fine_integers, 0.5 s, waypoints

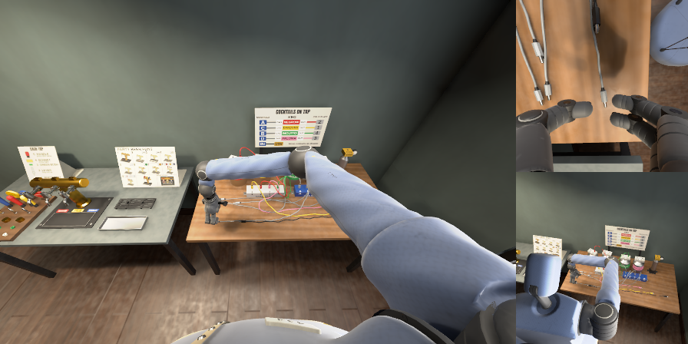R 704 197 85, 7 2 -100, -97 23 -7, 27, tips 0 -26 158, 15 24 160, -15 24 160. Base. Camera 141 -8 969, 71 -5 -70, -8 -100 0
70356,19652,8495,-19116,24044,-440,2685,0,-2551,15832,1517,2405,16021,-1517,2362,15979,0,0,0

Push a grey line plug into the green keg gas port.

70505,19520,3957,-21897,22523,-41,2698,0,-2555,15838,1517,2454,15976,-1517,2422,15989,2,4,-1
